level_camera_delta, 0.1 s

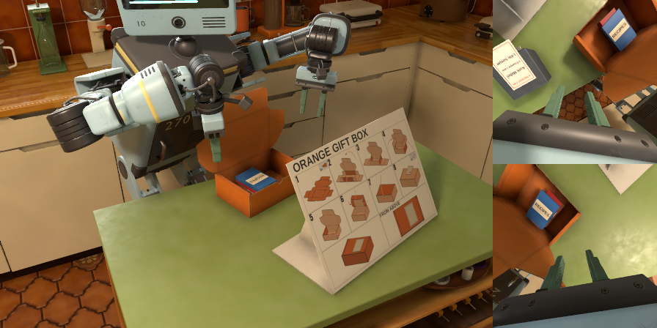R -88 561 1003, 4 100 9, 16 8 -98, 41. L 177 571 1253, -12 99 -8, -96 -9 28, 40. Base. Camera 762, -1 51 86, 100 2 0

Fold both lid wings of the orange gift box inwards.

R472486533499457489500 L452480504486543502500 B500500500
